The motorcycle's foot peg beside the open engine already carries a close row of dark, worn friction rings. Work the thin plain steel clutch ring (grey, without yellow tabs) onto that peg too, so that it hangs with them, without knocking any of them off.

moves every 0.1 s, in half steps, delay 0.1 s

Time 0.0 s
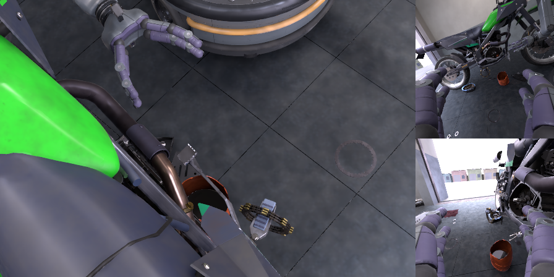C564 R460763419565509424424504435151t522413676i522587676m478587676r478413676e391652466 L604746476432507427434537565151t522588676i522412676m478412676r478588676e606702615

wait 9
Rt500501500i500499500m500499500r500501500
R508504499499496504500t500509500i500491500m500491500r500509500
R520508498499492507500t500512500i500488500m500488500r500512500
R534514497497488510500t500510500i500489500m500489500r500511500
R545520496494484516500t500507499i500490499m500490499r500510499
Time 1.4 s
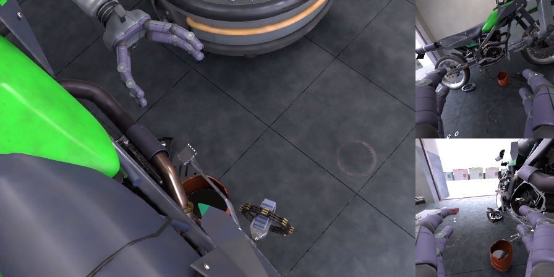C564 R463764418568511427427501432134t522423676i522577676m478577676r478423676e391653466 L604746476432507427433537565151t522588676i522412676m478412676r478588676e606702615

R554524495495480522500t500505500i500489500m500489500r500511500
R558524494495476525500t500505500i500489500m500489500r500511500
R556524495495474525500t500507500i500488500m500488500r500512500
R555524494497474526500t500508500i500489500m500489500r500511500
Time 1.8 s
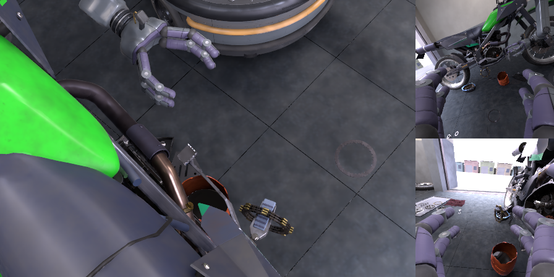C564 R475770418576519438439486422114t522431676i522563676m478563676r478437676e392655466 L604746476432507427433537565151t522588676i522412676m478412676r478588676e606702615

R552524494497474526500t500509500i500489500m500489500r500511500
R552520494495474525500t500509500i500488500m500488500r500512500
R551522496494476526500t500509500i500488495m500488495r500512495
R549520494494476526500t500509500i500488489m500488489r500512489
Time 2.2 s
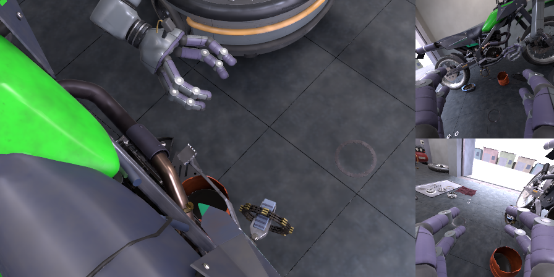C564 R487776417582531452459473413087t522442676i522549676m478549676r478451676e393656465 L604746476432507427433537565151t522588676i522412676m478412676r478588676e606702615

R549520494495474525500t500509500i500487481m500487481r500513481
R549520494497474526500t500511495i500489485m500489485r500511485
R548520493495476527500t500512489i500490492m500490492r500510492
R546518495494474526500t500512484i500490498m500490498r500510498
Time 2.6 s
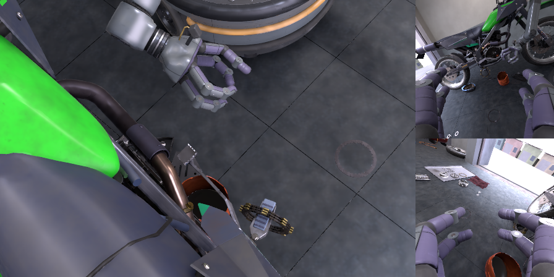C564 R498781416582546466483463409057t522456673i522532657m478532657r478468657e394658464 L604746476432507427433537565151t522588676i522412676m478412676r478588676e606702615

R548518496495474525500t500512485i500494499m500494499r500506499
R548518496495476525500t500510491i500495499m500495499r500505499
R546518495495476525500t500507497i500498500m500498500r500502500
R546520495494474526500t500505499
